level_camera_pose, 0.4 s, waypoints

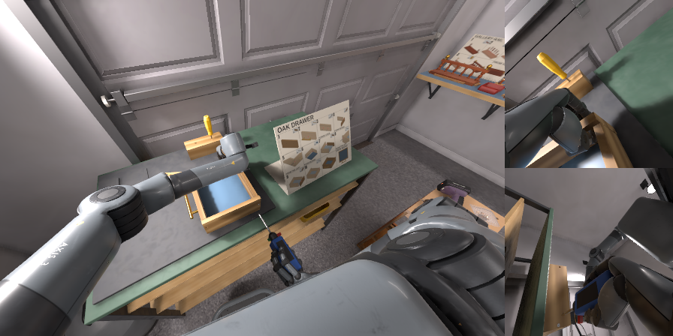R 89 588 152, -50 -2 86, -70 -58 -42, 35, tips 2 21 121, 25 67 124, 6 77 125, -14 68 121. L -105 564 532, -1 100 1, 49 1 -87, 8, tips 15 -30 123, 24 -54 124, 6 -55 125, -13 -56 122. Base. Camera 634, 0 75 66, 100 0 0
R522647288450498586430442458035t500500500i500500500m500500500r500500500 L474641383499600501549501413008t500500500i500500500m500500500r500500500 B500500500

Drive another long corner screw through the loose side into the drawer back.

R522647288450498586430442458019t514546482i498477491m500485496r500498500 L479641386499600500552501414000t510455475i498525487m500516491r501509496
